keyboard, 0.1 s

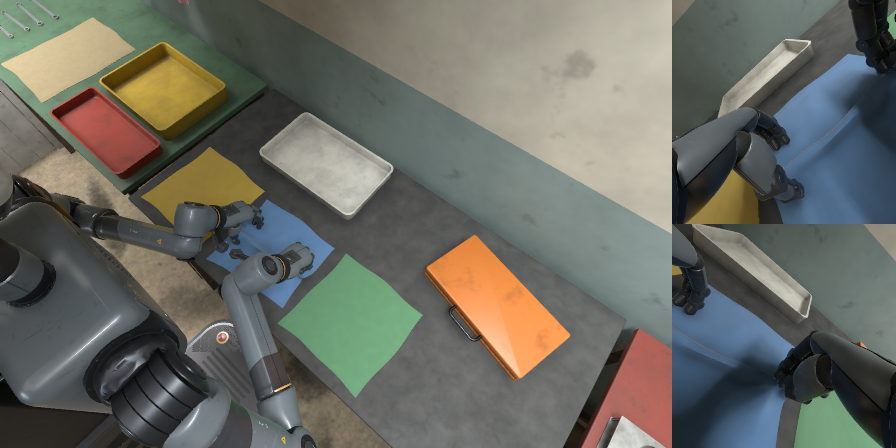R -103 942 385, 0 100 1, 67 -1 74, 0, tips 18 50 119, 24 56 125, 6 52 122, -14 43 56. L -246 961 504, 1 100 1, -66 2 -75, 57, tips 16 -4 124, 26 -77 124, 6 -78 124, -13 -40 66. Base. Camera 977, 0 88 48, 100 0 0

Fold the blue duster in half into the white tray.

L> x20 middle 0 1 0 ring 0 0 -1
